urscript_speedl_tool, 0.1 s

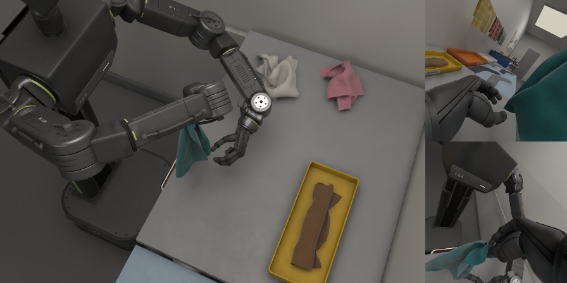R -54 965 601, 0 100 0, -40 0 91, 0, tips 14 34 104, 19 46 105, 5 45 104, -9 36 47, -18 35 43. L 1 1186 587, -91 31 -28, -29 -1 96, 22, tips 13 -22 104, 20 -56 105, 5 -56 105, -8 -34 56, -18 -33 50. Base. Camera 2172, -1 88 47, 100 1 0

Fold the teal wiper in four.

speedl(in_tool([0.000, 0.000, 0.000, 0.00, 0.00, 0.00]), a=5) # right
rq_move(255) # right
set_thumb([0.000, 0.000, 0.000]) # right
set_index([0.000, 0.000, 0.000]) # right
set_middle([0.000, 0.000, 0.000]) # right
set_ring([0.000, 0.000, 0.000]) # right
set_little([0.000, 0.000, 0.000]) # right
speedl(in_tool([0.001, 0.004, 0.034, 0.00, 0.00, 0.00]), a=5) # left
rq_move(185) # left
set_thumb([0.000, 0.000, 0.000]) # left
set_index([0.000, 0.000, 0.000]) # left
set_middle([0.000, 0.000, 0.000]) # left
set_ring([0.000, 0.000, 0.000]) # left
set_little([0.000, 0.000, 0.000]) # left
set_base([0.000, 0.000, 0.00])
